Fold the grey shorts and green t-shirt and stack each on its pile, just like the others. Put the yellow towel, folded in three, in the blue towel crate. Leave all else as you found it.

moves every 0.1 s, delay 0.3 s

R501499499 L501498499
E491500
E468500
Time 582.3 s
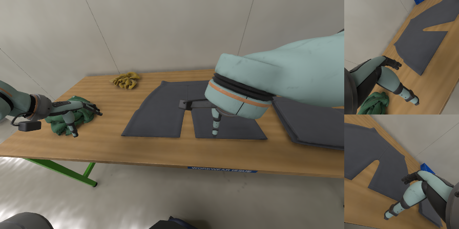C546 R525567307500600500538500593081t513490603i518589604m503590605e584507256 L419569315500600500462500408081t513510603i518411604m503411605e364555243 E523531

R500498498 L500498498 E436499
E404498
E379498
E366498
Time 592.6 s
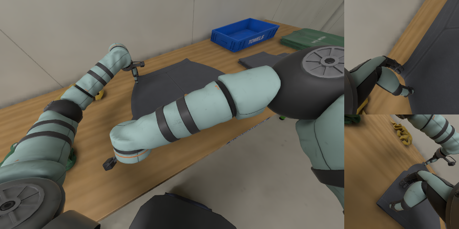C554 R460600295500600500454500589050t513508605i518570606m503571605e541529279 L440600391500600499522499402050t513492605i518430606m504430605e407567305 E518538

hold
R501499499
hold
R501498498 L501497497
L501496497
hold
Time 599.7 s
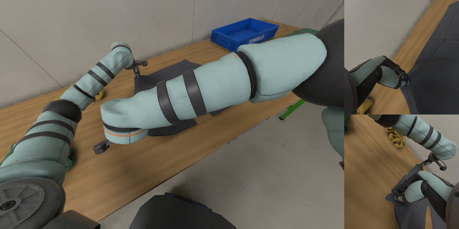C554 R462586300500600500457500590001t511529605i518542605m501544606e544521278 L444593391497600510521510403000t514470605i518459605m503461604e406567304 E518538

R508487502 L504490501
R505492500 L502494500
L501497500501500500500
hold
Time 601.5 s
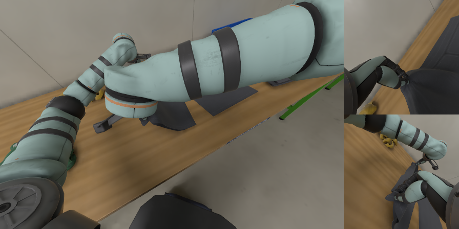C554 R471573305500600500461500592001t511529605i518542605m501544606e552513276 L449585393496599517522517404000t514470605i518459605m503461604e410565307 E518538

R523479511500503500500e519497497 L515486505504500501500
R525481511500503500500 L516487506505500501500t503468484m501508496
R526483511 L516488506505500501500
R526484512500502500500 L516488506504500500500
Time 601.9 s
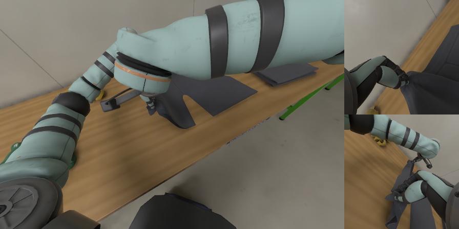C553 R479565311500600500466500594001t511529605i518542605m501544606e559511274 L454580396495597522521522405000t513470605i517459605m503461604e414564309 E518538

R526485512500503500500 L517490507504500500500
R527486512500503499500 L517491507504500501500
R527487512500502499500 L517491506504500501500
R528488512500502500500 L517491507504500501500
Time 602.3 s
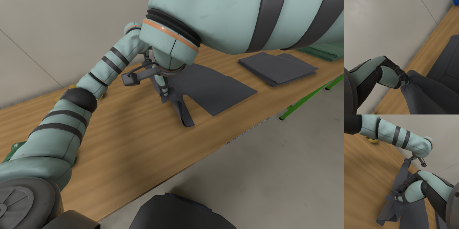C553 R490558316499600500470500595001t511529605i518542605m501544606e568508272 L461575400494596528521528406000t513470605i517459605m504461604e420562312 E518538

R528489512500503500500 L518492507504500501500
R528491512 L518494507504500501500
R528493512500502500500 L517495507
R527494512500502500500 L517495507502500500500
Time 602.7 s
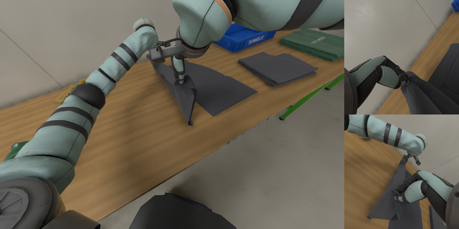C553 R502553323499600500473500596001t511529605i518542605m501544606e576507269 L469572404493594533521533408000t513470605i517459605m504461604e428560314 E518538

R526495511500502499500 L517496507
R523496510500502499500 L514497506
R520496509500502500500 L512497505
R517497507 L510497503502500501500
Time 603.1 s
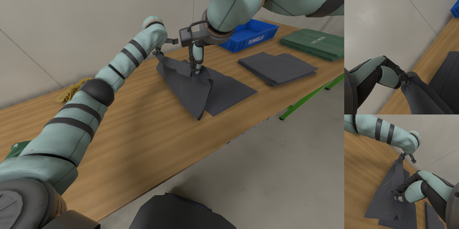C553 R514551329499600500476500597001t511529605i518542605m501544606e582508266 L477570408492593535521536409000t513470605i517459605m504461604e436558316 E518538

R514498505 L508498502
R508499501501501499500 L504498501
hold
R500498498500501500500
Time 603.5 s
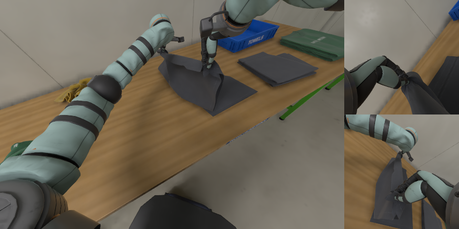C553 R522550333499600499477500597001t511529605i518542605m501544606e587509265 L482570410491593537520538410000t513470605i517459605m504461604e443556316 E518538

hold
hold
hold
hold
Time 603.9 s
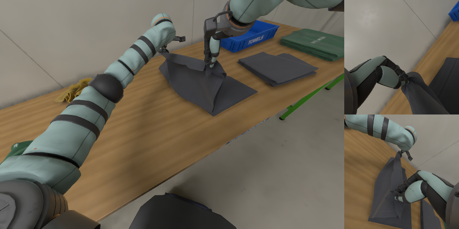C553 R523550334500600500479500598001t510529605i518542605m501544606e588509264 L483570411491593537521538410000t513470605i517459605m504461604e445555316 E518538

R499498498
hold
hold
hold
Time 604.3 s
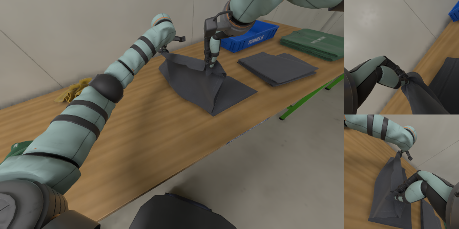C553 R523550334499600500479500598001t510529605i518542605m501544606e588509264 L483570411491593537521538410000t513470605i517459605m504461604e445555316 E518538

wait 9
R499498497 B500499500
L498499497 B501499501
R499498497 L498499497500501500500 B502498501
R497499497 L497499498 B502497501
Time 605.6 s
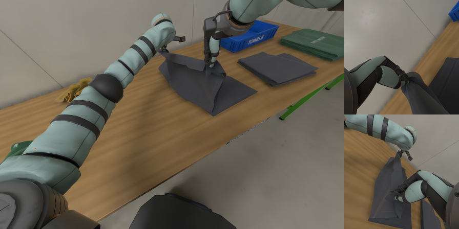C553 R523550334500600500479500598001t510529605i518542605m501544606e587509264 L483570411491593537521538410000t513470605i517459605m504461604e445555316 E518538

R497499496 L497499497 B502497501
R497498495 L497498496 B503497502
R496497495 L496498496 B504496502
R496498496500501500500 L496499497 B504495502
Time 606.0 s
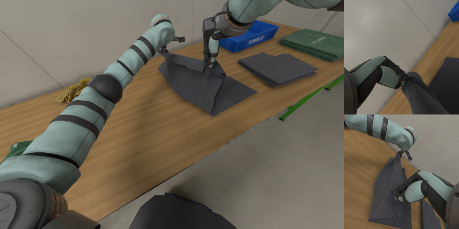C553 R523550333500600500479500598001t511529605i518542605m501544606e587509264 L482570411492593537520538409000t513470605i517459605m504461604e444555316 E518538

R496499495 L497499496500501500500 B504494502
R496499494 L496499495 B505494503
R495498494500501499500 L495499495 B505494503
R493499494 L495499496 B505493503
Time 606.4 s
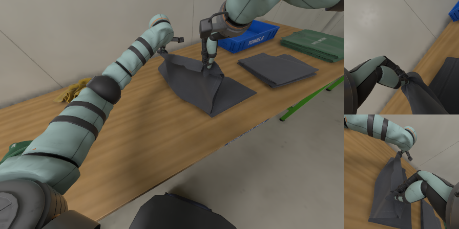C553 R521550332499600500479500598001t511529605i518542605m501544606e587509265 L481570410492593537520538410000t513470605i517459605m504461605e442556316 E518538

R493499493500501500500 L494498495500501500500 B506493504
R494498493 L495498494 B506492504
R493498494 L494499495e492500499 B507492504
R493498493500501500500 L494498495501501500500 B507491504
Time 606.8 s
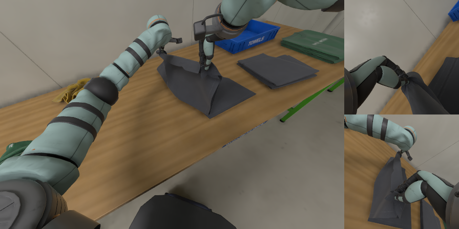C553 R519550331500600500480500598001t511529605i518542605m501544606e585508265 L480570409492593537519538409000t513470605i517459605m504461604e440557316 E518538

R492498493 L494499495 B507491504
R492498492500501500500 L493499494 B508490504
R491498491 L493498494500501500500 B508490505
R491499492500501500500 L494499494 B508490505
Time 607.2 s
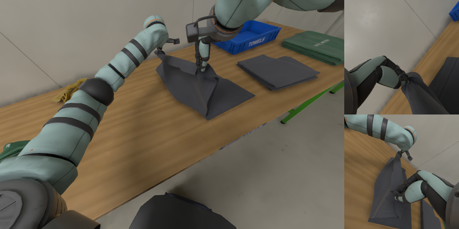C554 R516550329500600500481500598001t511529605i518542605m501544606e584507265 L478570407493593537518538409000t513470605i517459605m504461604e435558316 E518538

R491499492 L493498494500501500500 B509489505
R490498492500501500500 L492498494 B509489505
R491499492500502500500 L493499494500501500500 B509489505
R490499491 L492499493 B509488505
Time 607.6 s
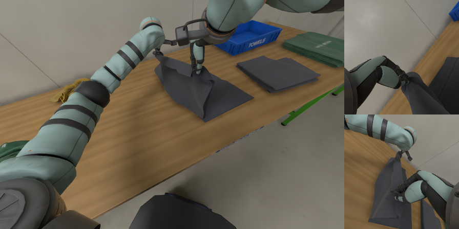C554 R512550326500600500482500598001t511529605i518542605m501544606e582506265 L475570405494593537517538409000t513470605i517459605m504461605e431559315 E518538

R489498491 L492499493500501501500 B510488506
R490498491500501500500 L493498493500502501500 B510488506
R490498491 L492498494 B510487506
R489499491500502500500 L492499493500501500500 B510487506
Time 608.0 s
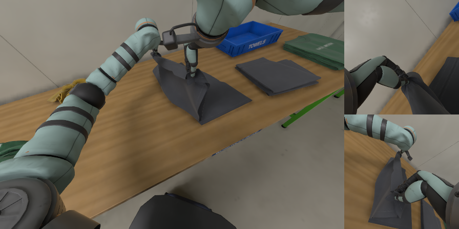C554 R508550323500600500484500599001t511529605i518542605m501544606e579505266 L472570403494593537516538409000t513470605i517459605m504461605e427560314 E518538

R490499491 L492498493 B510487506
R489498491 L491498493500501500500 B510487506
R488498490499501500500 L491499493 B510487506
R488499491499502500500 L492498493500501500500 B511487506
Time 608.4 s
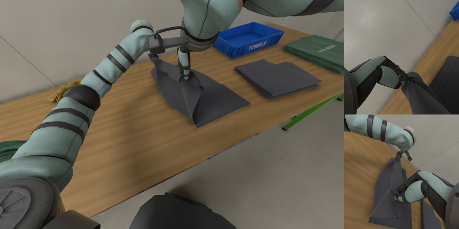C554 R504550321500600500485500599001t511529605i518542605m501544606e576503267 L469570401494593537514538408000t513470605i517459605m504461605e423561313 E518538

R489499491 L492498493500502500500 B511487506
R489499491500501500500 L491499494 B511487506
R488498491 L491498493501501500500 B511487506
R488498490500501500500 L492498493501501500500 B510486506
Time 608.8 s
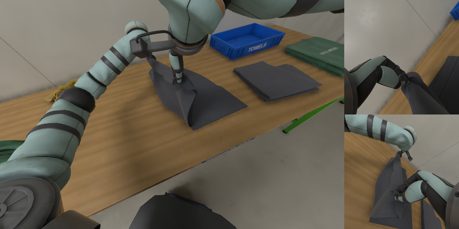C553 R499550318500600500488500599001t511529605i518542605m501544606e572502267 L465570398495593537512538408000t513470605i517459605m504461605e418562311 E518538

R489498491500502500500 L492498493500501500500 B510486506
R489498490 L492498493500502501500 B511487507
R488498491500501500500 L491499494 B511487507
R488499493500501500500 L491500495500501500500 B510487506
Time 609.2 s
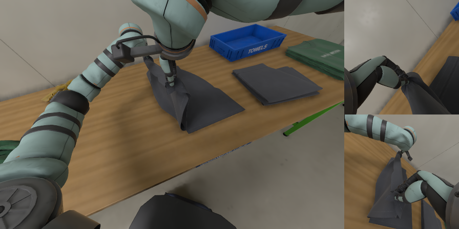C554 R494550315500600500489500599001t511529605i518542605m501544606e568501267 L462570396496592538511538408000t513470605i517459605m504461605e414562309 E518538

R489499492500502500500 L492498494 B510487506
R489498490 L492497493500501500500e490496496 B510488506
R489498491500501500500 L492498493e490496495 B510488506
R489498492500501500500 L492498494500501500500e492499495 B510488505
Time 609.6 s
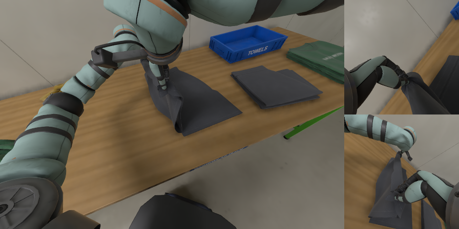C554 R489550312500600500491500600001t511529605i518542605m501544606e563499267 L458570394497593538509538408000t513470605i517459605m504461605e409562307 E518538

R489499492500501500500 L492498494500502500500 B510488505
R490499492500501500500 L493499494 B509488506
R490498492500501500500 L493498495 B509488506
R490498492500501500500e490503502 L493498494500501500500 B509489505
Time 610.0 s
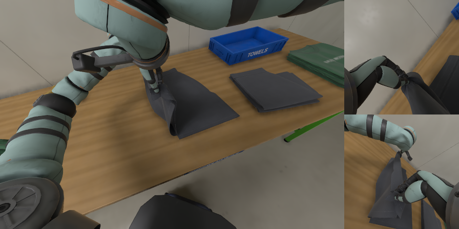C553 R484550310500600500493500600001t511529605i518542605m501544606e558499267 L455570392497593538507538408000t513470605i517459605m504461605e405561305 E518538

R491499493500501500500e490503502 L493499494 B509489505
R490499493500501500500e489501501 L493499495500501500500 B508489505
R491498493e490501501 L493497495501501501500 B508490505
R492498492500501500500 L494497494501501501500 B508491504
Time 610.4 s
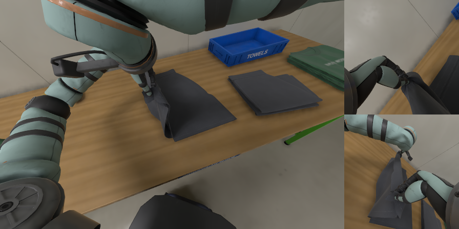C553 R479550307500600500494500600001t511529605i518542605m501544606e554498267 L452570390498593538506538408000t513470605i517459605m504461605e401560303 E518538

R492499493500501500500 L494498495500501500500 B507491504
R492499494500501500500 L494499496500501500500 B507491504
R492498494 L495499496 B507491504
R493498494500501500500 L495498496500501500500 B506492504
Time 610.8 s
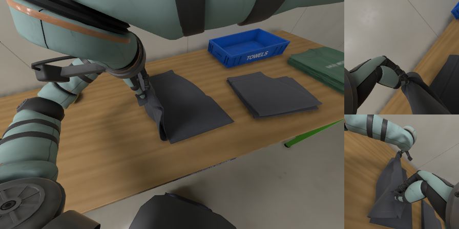C553 R476550305500600500496500600001t511529605i518542605m501544606e550498267 L449570388498592538504538408000t513470605i517459605m504461605e398560301 E518538

R494499494 L496498496 B506493503
R493499494500501500500 L495498496 B506493503
R494499495 L495499496 B505493503
R495498495 L497498496500501501500 B504494503
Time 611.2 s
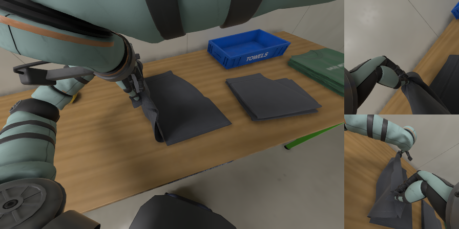C553 R472550304500600500497500600001t511529605i518542605m501544606e547498266 L446570387499593538503538407000t513470605i517459605m504461605e395559299 E518538

R495498494 L497497496 B504495503
R495498495501501500500 L497498497501501500500 B504495502
R496499496 L497499498 B504496502
R497499496 L498499497 B503497502
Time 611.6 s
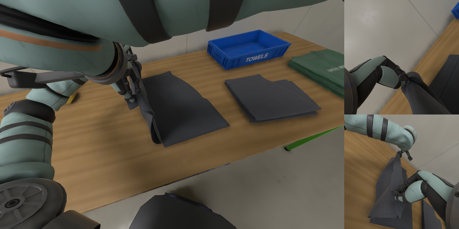C553 R470550303500600499498501600001t511529605i518542605m501544606e544498266 L445570386499593537503537407000t513470605i517459605m504461605e394558298 E518538

B502497501
R498498496 L498498497 B502497501
R499498495 B502498501
R499499497
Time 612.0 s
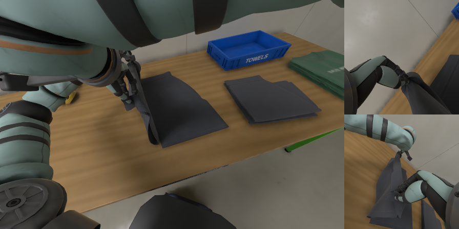C553 R468550302500600500498500600001t511529605i518542605m501544606e542497265 L443570386499593538502538407000t513470605i517459605m504461605e392558297 E518538

R499499498 B500499500
R499499497 L499498498
hold
hold
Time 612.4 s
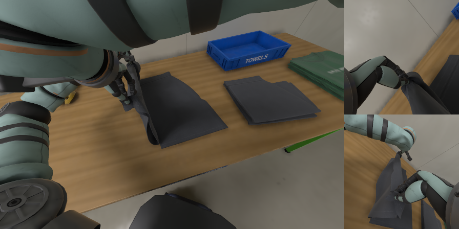C553 R467550302500600500498500600001t511529605i518542605m501544606e541497265 L443570385499592538502538408000t513470605i517459605m504461605e392558296 E518538

hold
R501499499
hold
hold
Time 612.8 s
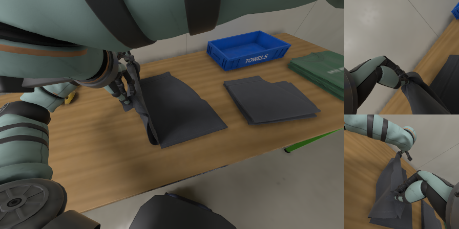C553 R467550302500600500498500600001t511529605i518542605m501544606e542497265 L443570385500592538502538408000t513470605i517459605m504461605e392558296 E518538

R500498497
hold
hold
hold
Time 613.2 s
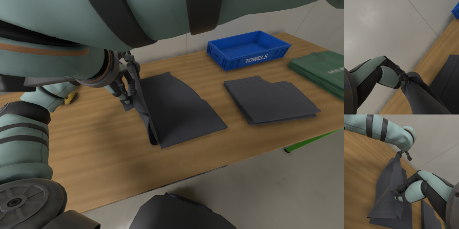C553 R467550302500600500498500600001t511529605i518542605m501544606e542497265 L443570385500593538502538408000t513470605i517459605m504461605e392558296 E518538

hold
hold
R506499499500500502500 L504498500500500501500
R512499500500501503500 L508498501500499502500
R516499501500501504500 L512499503500499503500
